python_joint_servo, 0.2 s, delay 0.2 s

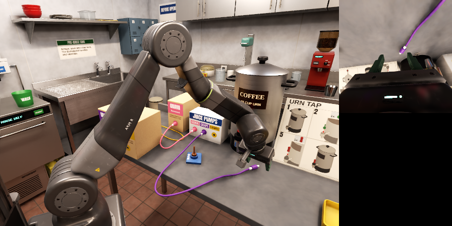R joints -2 46 78 25 30 -43, 698 10 918, 46 23 -86, -44 90 1, 65. Torso joints 461. Camera 182 -461 1396, 29 88 -38, 94 -33 -4
arm.servo_j([-0.033, 0.806, 1.353, 0.443, 0.525, -0.754])
arm.gripper.move(0.065)
torso.move(0.461)

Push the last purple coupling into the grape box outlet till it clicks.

arm.servo_j([-0.041, 0.823, 1.346, 0.480, 0.498, -0.792])
arm.gripper.move(0.069)
